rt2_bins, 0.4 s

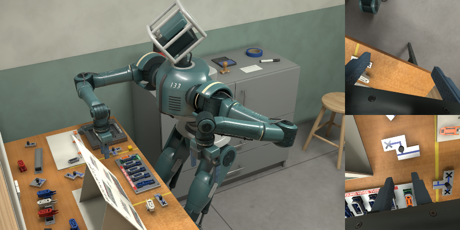R 418 -66 885, 0 0 -100, -16 -99 0, 32. L 255 390 977, 0 0 -100, 0 100 0, 110. Base. Camera 1107 1306 1942, -53 -68 -50, -78 62 -2

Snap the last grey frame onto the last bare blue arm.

0 171 54 127 128 126 136 181 128 128 128 128 128 128 0 128 128 128
